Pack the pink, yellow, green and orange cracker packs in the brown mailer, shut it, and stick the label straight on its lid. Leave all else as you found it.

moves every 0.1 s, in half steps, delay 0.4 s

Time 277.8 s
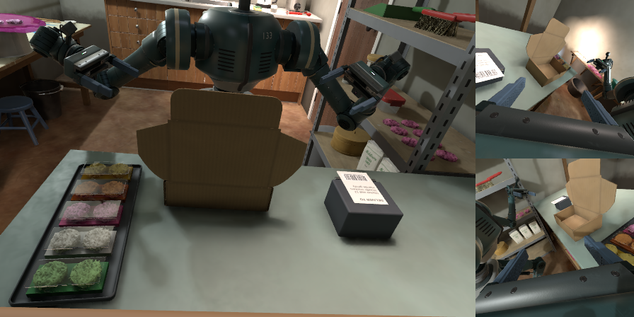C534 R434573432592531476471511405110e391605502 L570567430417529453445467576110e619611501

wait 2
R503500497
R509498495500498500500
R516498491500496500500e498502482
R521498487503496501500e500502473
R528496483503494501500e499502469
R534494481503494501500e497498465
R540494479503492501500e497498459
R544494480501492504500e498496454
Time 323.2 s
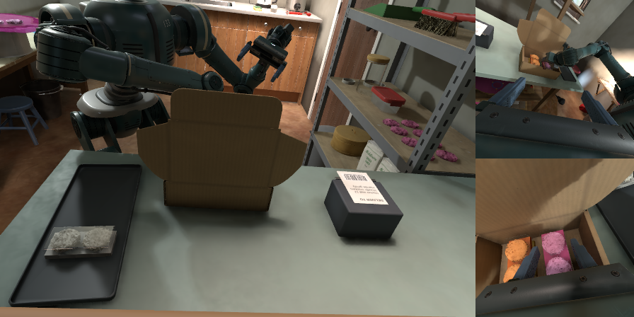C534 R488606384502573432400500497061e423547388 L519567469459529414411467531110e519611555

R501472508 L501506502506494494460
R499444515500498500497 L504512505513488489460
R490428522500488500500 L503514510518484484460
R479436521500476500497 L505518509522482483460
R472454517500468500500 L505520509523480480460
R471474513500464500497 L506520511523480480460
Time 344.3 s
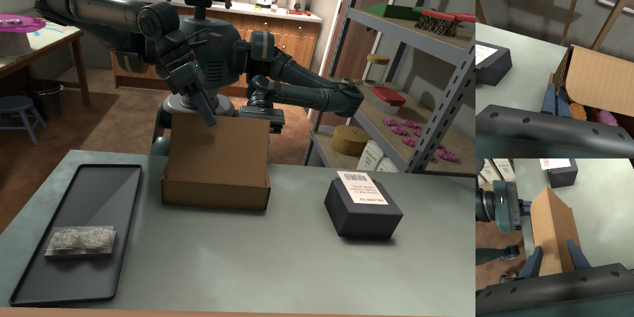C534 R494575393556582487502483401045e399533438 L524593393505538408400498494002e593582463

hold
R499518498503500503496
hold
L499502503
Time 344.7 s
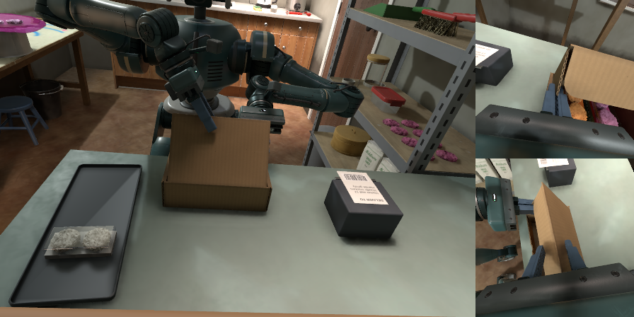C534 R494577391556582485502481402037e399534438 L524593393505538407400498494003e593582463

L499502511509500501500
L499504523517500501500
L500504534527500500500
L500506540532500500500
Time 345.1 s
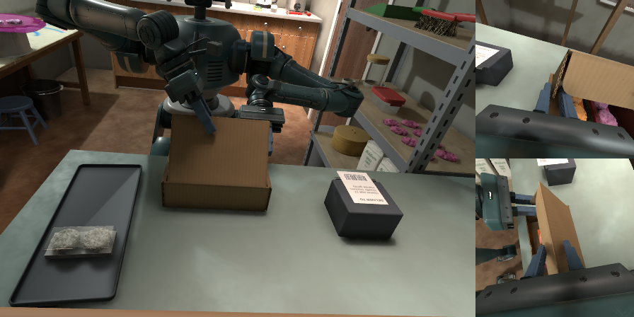C534 R494578391555582486502482402035e400534437 L524593393505537407400498494017e593582463

L499504538530500501500e498474494
L505502530525502500500
L528494516515506500500
L554490506507512502517
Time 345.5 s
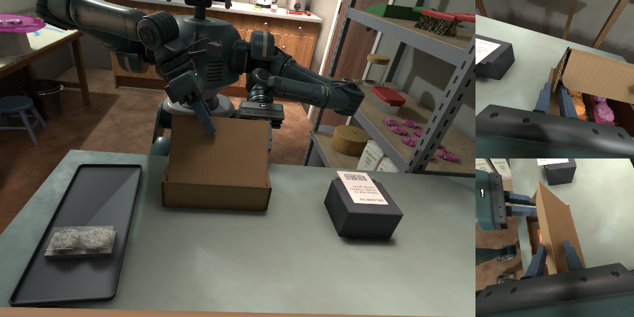C534 R494578391555582486502482402034e400534437 L524593398504550413400499494017e593579462

R501510502501500502500 L574488502505514509500
R499514504498500501500 L577486499504510520500
R501518508494500502500 L564488497503504530500
R500520513488500502500 L547494496503498537500
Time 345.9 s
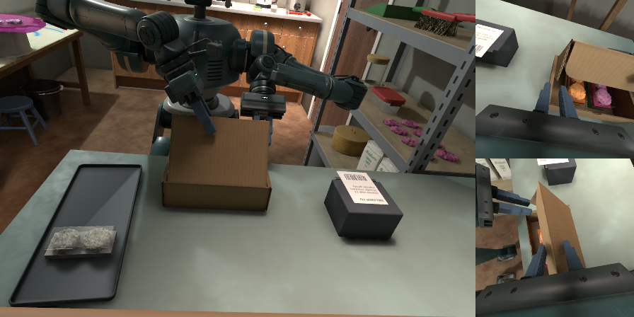C534 R494578391555582486502482402034e400534437 L527593404502561421400499497017e598575470

R500524515484500501500 L539498496504494539500
R499526517479500500503 L537496497504494539500
R499528517479500500500 L537496497504494539500
R499526517479498500503e498472520 L536498495504494539500
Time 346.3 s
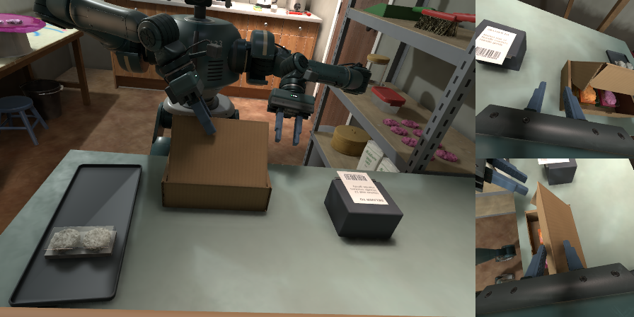C534 R494580393555581482502477403034e398533438 L542590404486563423402480502034e606570492

R498524513482500502500 L536498495506494538500
R499520511486500502500 L534498495505494536500
R498514507490500501500 L535496497503494537500
R499510504494498500500 L537496497504494539500
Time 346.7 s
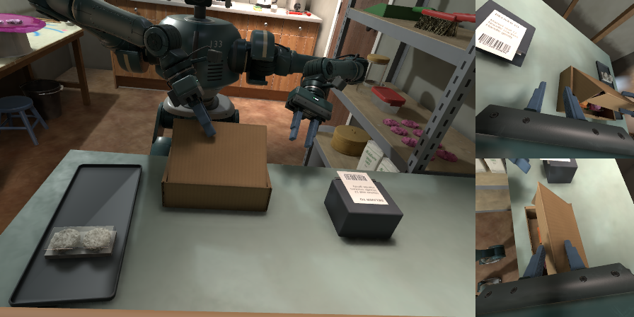C534 R494584397556578471502464407040e396528442 L548590403474559424410457498034e608566505

R499506503 L539494496504494539500
L539496496503494537500
L537496497503494537500
L537494497504494539500
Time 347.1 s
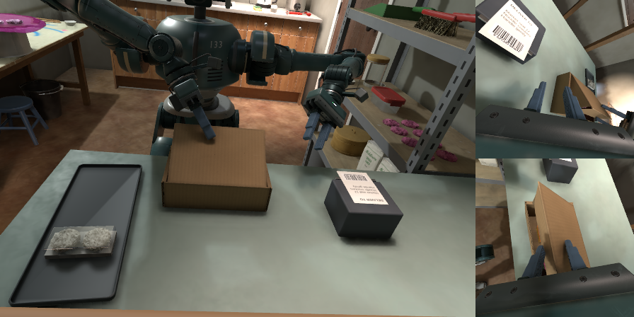C534 R494588399556575463502455411040e397524444 L555589402462553424425435492034e607564513

L536494495504494539500e501516510
R500502500 L536494495504494539500
L534494495504494539500
L537496497506494538500
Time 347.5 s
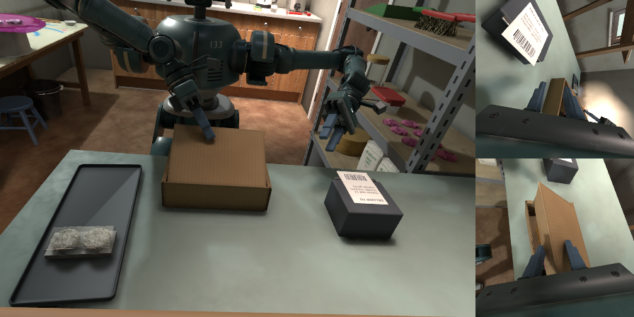C534 R494588399556574463502454411040e396524444 L563588402452543424446417487034e607563517

L539494496506494538500
L539494496504494539500
L532494496502496533500
L526496496502496527500
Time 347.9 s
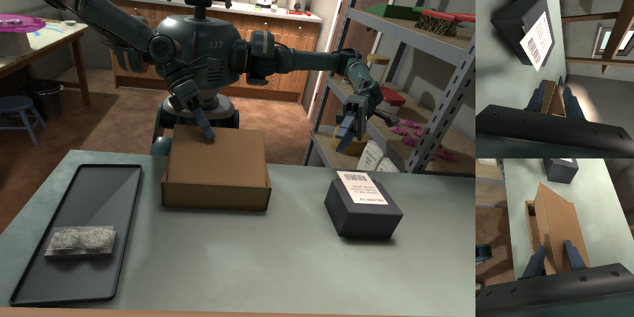C534 R494588399556574463502454411040e396524444 L571586401445531422471406483034e607566518

L514498498503498516500
hold
L500500500
hold
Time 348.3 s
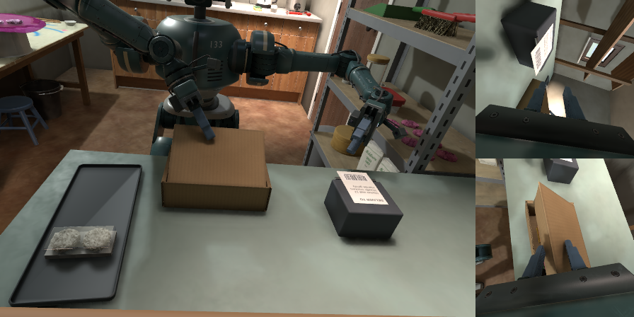C534 R494588399556574463502454411040e396524444 L578585400442518421496402480034e607568518

L500504500
R500506500496500501500 L496520495
R501510502492502501500 L495540491
R501512502489502499500 L493556485
R499510503491500499500 L492560482
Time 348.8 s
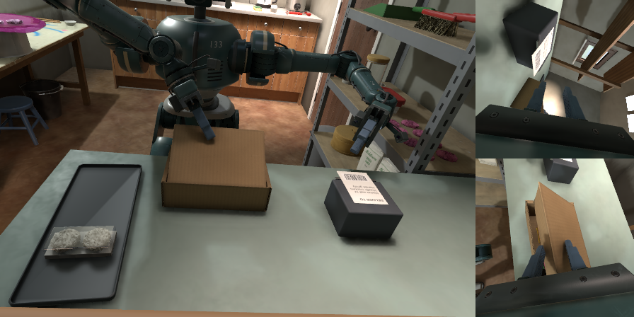C534 R494588399556575463502454411040e396524444 L579585400442516421501402479034e607568518

R499508503494498500500 L494548475
R499510503494500500500 L498528467499502498500
R499512503490500501500 L499512463
R499514504490500501508 L499504463500500500495
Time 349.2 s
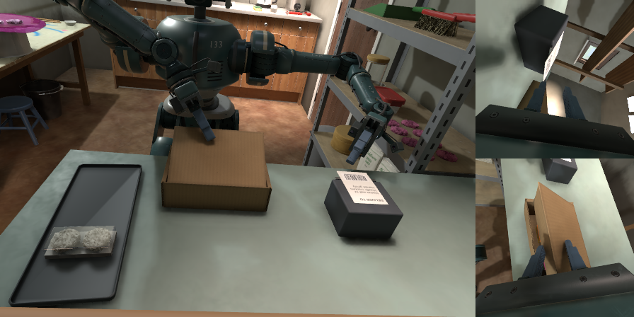C534 R494590400556572458502449414040e398521446 L578595397441516420501402479034e607569514

R499514504503498501500 L500500475
R500512506517498501522 L501500489500500500495
R499512509528498502500
R500514515534498502500 L500500500502500499495
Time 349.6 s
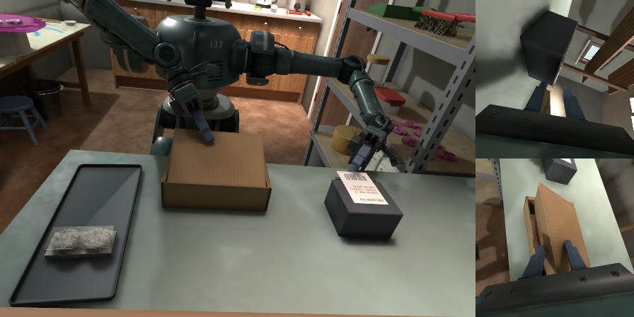C534 R494592400556569454502443418040e399520446 L578599390441516421501402480030e608570505

R500516521536498501500
R501516523532498500500 L500500500500498500495
R500526519521500500500
R502532512511500501500 L501502502500500500495
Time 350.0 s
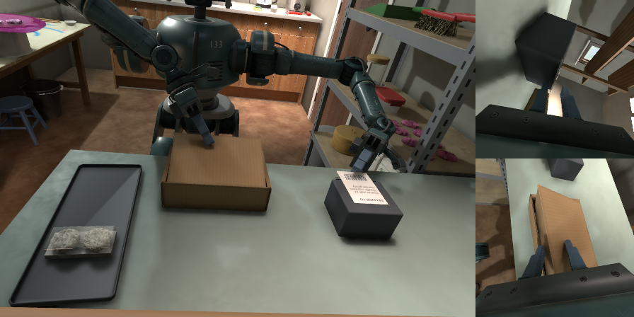C534 R494594402556576467504457410047e398524444 L578599389441516421501402479020e608570504

R501536508e511506494
R499534504 L500500500500500500497
R501522502
L500498500500500500497
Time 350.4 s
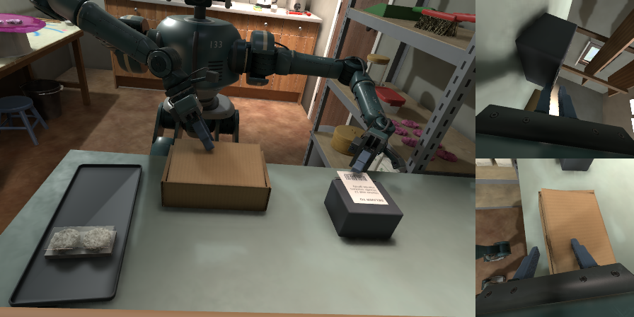C534 R494599406556580479504472404062e396530441 L578599389441516421501402479010e608570504

hold
R499512503
hold
hold
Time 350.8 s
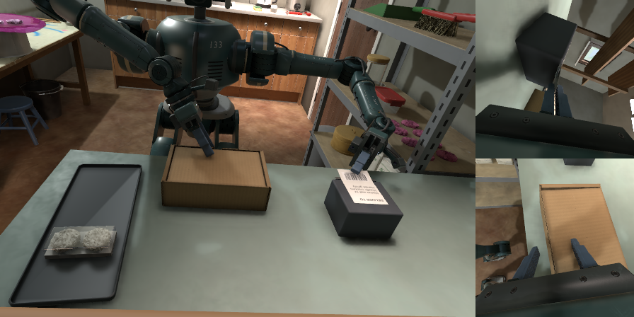C534 R494602406556580478504471404063e397530440 L578598389441516421501402479000e608570505

L502504499
hold
hold
R501486502 L502474499
R497462499506502500495 L500444500
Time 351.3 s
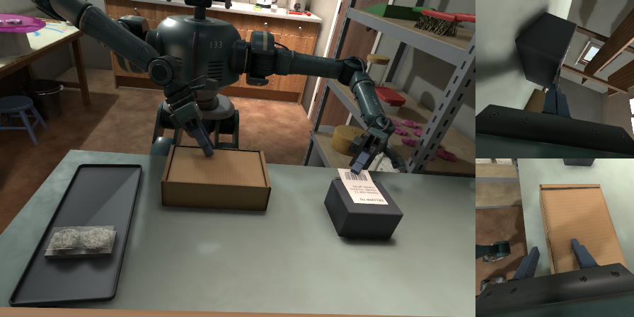C534 R494602406556580478504471405063e397530441 L578598389441516421501402479000e608570505

R487438479508506493500 L490418503
R471436461513512489495 L473418507502500499500
R457452442518516484495 L439440507506500500500
R452468433521518481500 L408466506509500501500
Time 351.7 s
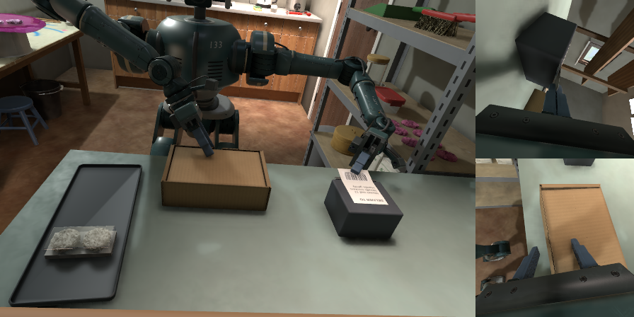C534 R494600406555581479505472404062e396530441 L578596389441516421501402479000e608570506

R448476428521518481495 L390486505509500503500
R450478430521518481500 L389494506511500501500
R458480442516516484495 L393498507511500501500
R467486454513514488500 L397498507511500501500
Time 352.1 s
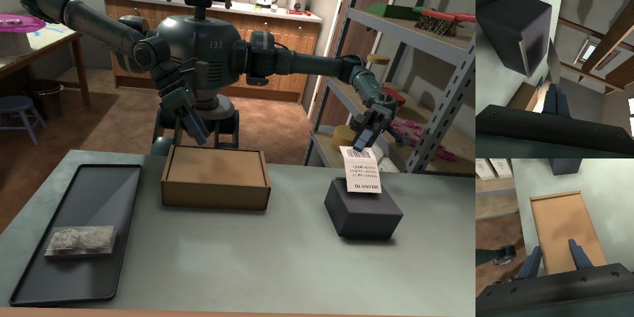C534 R487589397561577482494482402053e387536441 L569582390441519421500403476000e608568508

R481490473508508493495 L401500506511502501500
R491496486503504497500 L401498506509502501500
R499500498499500498495e498500501 L399500505511500501500e491496438
R500502500500500500500e501494502 L393498507511498501500e485492427
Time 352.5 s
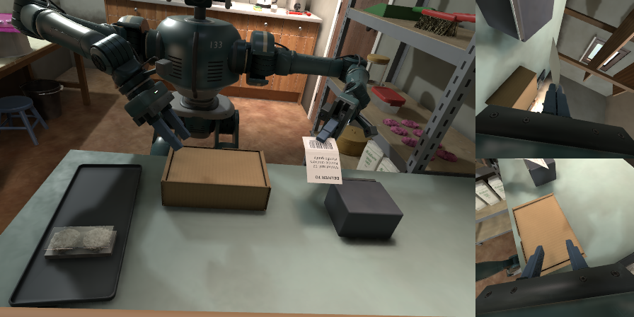C534 R477584384568572485481497402043e382543440 L547581391441525423501405469000e608569502

R500500500500500500495 L390496505511498501500
L389500506511498503500
R500500500500500500495 L395500506511500503500
L408498506511500501500
